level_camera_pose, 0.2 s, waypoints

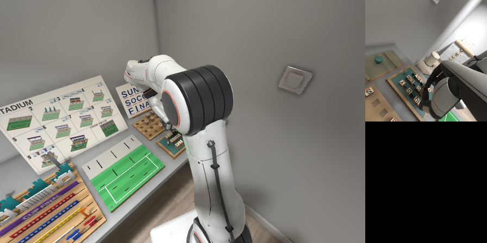R -47 547 518, -1 100 1, 89 1 -46, 3, tips 25 49 155, 25 83 157, 9 64 89, -14 60 79, -31 59 72. Camera 637, 0 70 72, 100 0 0
R488637380499600501589501454003t500500500i500500500m500500500r500500500l500500500

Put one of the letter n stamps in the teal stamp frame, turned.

R494638377500600500580500440000t501507497i501494497l501500500
